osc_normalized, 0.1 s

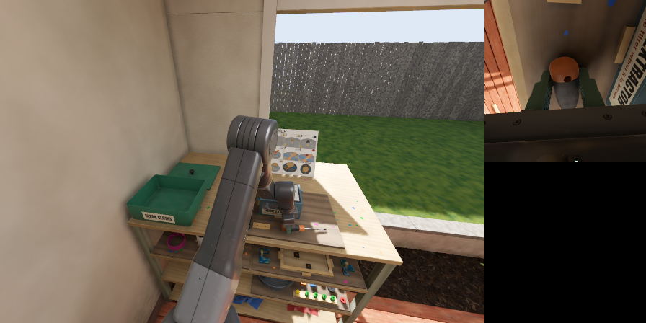R 343 -473 880, -3 -18 -98, 89 -45 5, 33. Camera -87 -41 1577, 77 -37 -52, -43 -90 0

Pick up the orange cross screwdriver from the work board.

[-0.011, 0.006, 0.032, 0.019, 0.007, 0.028, 0.50]
